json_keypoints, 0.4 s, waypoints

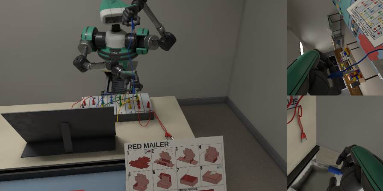R 620 229 260, 84 28 -46, -35 94 -5, 19, tips 17 23 106, 17 71 107, 6 44 74, -10 40 66, -21 39 60. L 582 226 625, 78 45 -44, -50 87 0, 2, tips 16 -34 106, 19 -57 107, 6 -45 63, -10 -43 56, -22 -42 51. Base. Camera 1865 448 924, -87 -11 -48, -13 99 0
{"right": {"points": [519.3, 195.1, 314.8, 627.2, 210.9, 260.9, 613.7, 247.5, 258.8], "thumb": [16.6, 23.2, 106.5], "index": [16.8, 70.7, 107.4], "middle": [6.2, 43.8, 73.8], "ring": [-9.9, 40.3, 65.9], "little": [-21.4, 39.4, 59.5]}, "left": {"points": [488.8, 172.2, 677.3, 576.8, 235.6, 624.8, 587.9, 216.6, 624.9], "thumb": [16.1, -33.8, 106.5], "index": [18.6, -56.9, 107.2], "middle": [6.5, -44.8, 62.6], "ring": [-10.0, -43.3, 55.9], "little": [-22.0, -41.8, 50.6]}, "base": [0.0, 0.0, 0.000]}

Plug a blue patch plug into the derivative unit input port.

{"right": {"points": [525.0, 197.0, 316.1, 631.6, 217.3, 262.5, 620.6, 246.7, 261.2], "thumb": [17.0, 25.8, 106.4], "index": [17.5, 62.6, 107.4], "middle": [6.5, 43.9, 73.4], "ring": [-9.8, 40.3, 65.4], "little": [-21.4, 39.6, 58.9]}, "left": {"points": [490.1, 172.7, 679.3, 577.5, 235.7, 625.6, 587.7, 218.5, 625.8], "thumb": [16.8, -38.8, 104.5], "index": [20.1, -49.4, 102.9], "middle": [6.4, -43.8, 64.0], "ring": [-9.8, -43.5, 55.5], "little": [-21.2, -40.5, 51.9]}, "base": [0.4, 0.0, 0.000]}
